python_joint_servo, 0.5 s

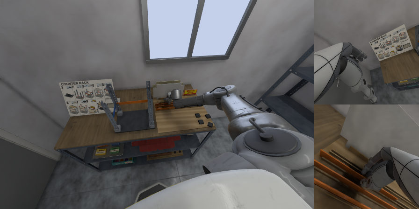R joints 49 52 -87 70 24 -34 90, 736 -409 872, 4 -1 -100, 97 -26 4, 13, tips 16 36 135, 25 65 136, 7 65 135, -11 65 132. L joints 43 96 -8 121 90 -86 42, 537 442 1433, 0 0 -100, -100 0 0, 104, tips 9 10 133, 25 -112 135, 7 -113 135, -11 -113 131. Torso joints 902. Base. Head -23 47. Camera 130 -30 1600, 63 -26 -73, -39 -92 0
right.servo_j([0.856, 0.913, -1.512, 1.227, 0.417, -0.593, 1.572])
right.gripper.move(0.013)
right.move_thumb(0.016, 0.036, 0.135)
right.move_index(0.025, 0.065, 0.136)
right.move_middle(0.007, 0.065, 0.135)
right.move_ring(-0.011, 0.065, 0.132)
left.servo_j([0.759, 1.675, -0.145, 2.104, 1.578, -1.499, 0.734])
left.gripper.move(0.104)
left.move_thumb(0.009, 0.010, 0.133)
left.move_index(0.025, -0.112, 0.135)
left.move_middle(0.007, -0.113, 0.135)
left.move_ring(-0.011, -0.113, 0.131)
torso.move(0.902)
base.move(0.000, 0.000, 0.000)
head.move(-0.397, 0.819)

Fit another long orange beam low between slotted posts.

right.servo_j([0.840, 0.894, -1.503, 1.197, 0.394, -0.582, 1.579])
right.gripper.move(0.011)
right.move_thumb(0.017, 0.038, 0.135)
right.move_index(0.025, 0.063, 0.135)
right.move_middle(0.007, 0.063, 0.135)
right.move_ring(-0.011, 0.063, 0.132)
head.move(-0.400, 0.820)
